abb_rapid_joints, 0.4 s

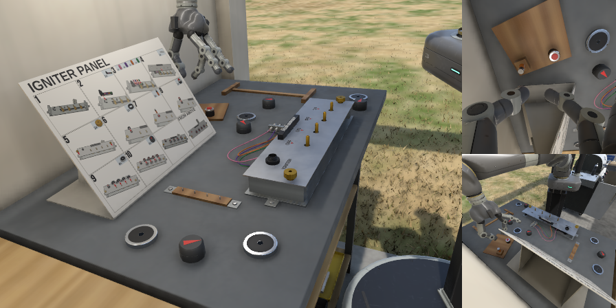R joints 5 73 -63 50 35 106 127, 733 -287 150, 6 19 -98, -87 49 4, 23, tips 0 -28 175, 30 123 159, 0 19 176, -30 123 158. Torso joints 827. Base. Camera 538 795 428, 8 -89 -46, -100 -5 -8
MoveAbsJ [5.1,73.1,-62.8,49.6,35.4,106.1,126.9], vmax, fine, tool0;
g_MoveTo 22.9;
Set_thumb [0.0,-27.5,175.2];
Set_index [30.3,123.0,158.6];
Set_middle [0.0,18.7,176.2];
Set_ring [-30.3,123.0,157.7];
Set_torso [826.5];
Set_base [0.0,0.0,0.0];

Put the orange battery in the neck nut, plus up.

MoveAbsJ [14.3,79.2,-62.7,28.9,36.5,110.4,137.9], vmax, fine, tool0;
g_MoveTo 28.2;
Set_thumb [0.0,-26.8,175.9];
Set_index [30.3,121.9,159.0];
Set_middle [0.0,24.2,178.4];
Set_ring [-30.3,124.4,156.5];
